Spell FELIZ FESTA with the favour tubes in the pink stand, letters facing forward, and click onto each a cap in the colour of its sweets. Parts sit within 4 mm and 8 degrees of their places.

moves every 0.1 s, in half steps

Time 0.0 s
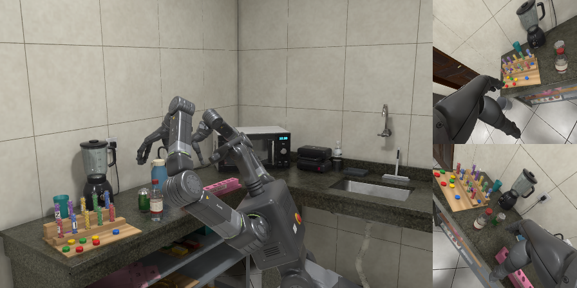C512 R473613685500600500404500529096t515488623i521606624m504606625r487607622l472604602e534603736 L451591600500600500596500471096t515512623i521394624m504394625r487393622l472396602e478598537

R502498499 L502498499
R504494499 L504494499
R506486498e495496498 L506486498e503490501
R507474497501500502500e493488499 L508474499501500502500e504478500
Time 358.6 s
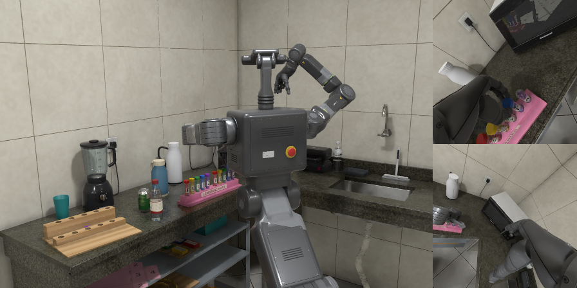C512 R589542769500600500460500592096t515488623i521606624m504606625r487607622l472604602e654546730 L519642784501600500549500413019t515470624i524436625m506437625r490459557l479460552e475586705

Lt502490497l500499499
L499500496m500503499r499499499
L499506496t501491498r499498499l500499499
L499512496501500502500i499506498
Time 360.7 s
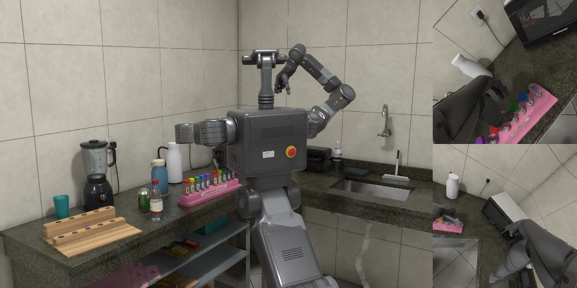C512 R589542769500600500460500592096t515488623i521606624m504606625r487607622l472604602e654546730 L510638775500600500558500419034t514478624i524429625m506429625r490459563l478460556e467584702

L401488410500464500500r500500502e416500456
L398490407500462500500t501500500r500500502e417500449
L397494404498460501500l501500502e422502445
L399494403498460501500r500501501e423502438
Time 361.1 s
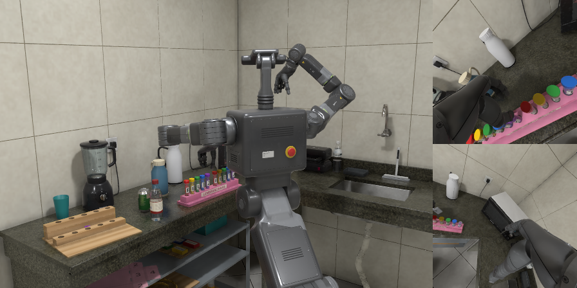C512 R589542769500600500460500592096t515488623i521606624m504606625r487607622l472604602e654546730 L489637757500600501578500437034t515478624i524429625m506429625r490459565l479461559e450584692

L399494405498460501500e428504434
L397496404498460501500e430504427
L397498404497460499500e435500423
L395498404498460501500e436478420
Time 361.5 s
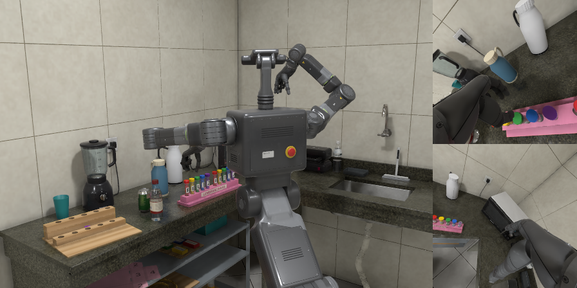C512 R589542769500600500460500592096t515488623i521606624m504606625r487607622l472604602e654546730 L469636738500600500592500460034t515478624i524429625m506429625r490460566l479461559e435584677

L395498404498460501500e440474414
L397498404500462500500e445482406
L397498404499462498500e454492402
L397500405498462501500e460492400
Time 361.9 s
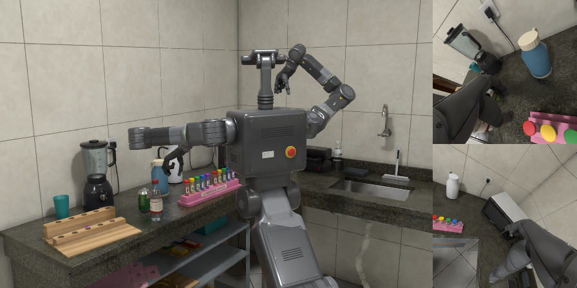C512 R589542769500600500460500592096t515488623i521606624m504606625r487607622l472604602e654546730 L448636720500600501599500486034t515478624i524429625m506429625r490460566l479461559e424580658

L397498405498460501500e468490399
L399500405498460501500e473488395
L400500407500460500500e482490395
L398502407500462500500e489488397
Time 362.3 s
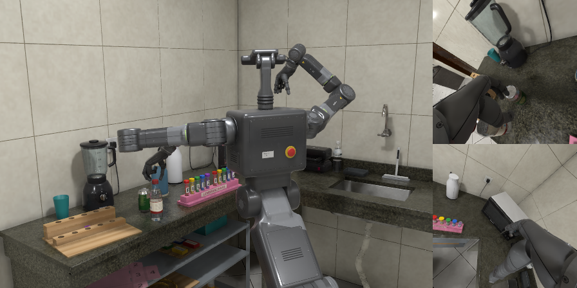C512 R589542769500600500460500592096t515488623i521606624m504606625r487607622l472604602e654546730 L428636701500600500599500514034t515478624i524429625m506429625r490460566l479461559e418578637

L397504405500462500500e496486398
L400508407498462501500e501488405
L398508407498460501500e506486418
L398510407498460501500
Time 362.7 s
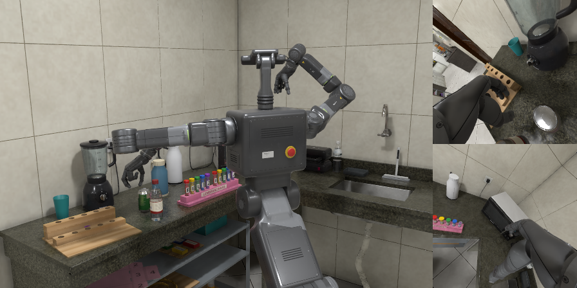C512 R589542769500600500460500592096t515488623i521606624m504606625r487607622l472604602e654546730 L407638682501600500592500540034t515478624i524429625m506429625r490460566l479461559e418576618

L399512409501462502500
L401518408501462502500
L401522408500462500500
L403528409500462500500
